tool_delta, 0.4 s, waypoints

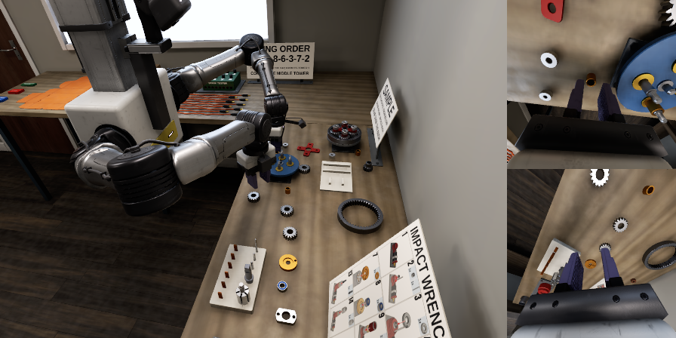R -29 547 664, 1 100 0, 82 -1 57, 32. L 39 673 1019, 0 100 0, -22 0 -98, 26. Base. Camera 727, -5 61 79, 100 8 0

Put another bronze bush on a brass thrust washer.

R500500501 L499500535499500501500 B500500500
